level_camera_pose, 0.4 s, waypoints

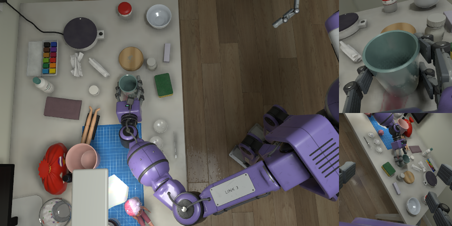R 248 722 443, -68 55 -48, -71 -34 62, 128. L -176 1107 328, -8 40 91, 100 0 9, 72. Camera 1919, -1 98 19, 100 1 0
R562680361432555452429466562128 L456777332492540591600500509072

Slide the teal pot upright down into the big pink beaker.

R561681360432556452429467562128 L456776332492541591600500509062
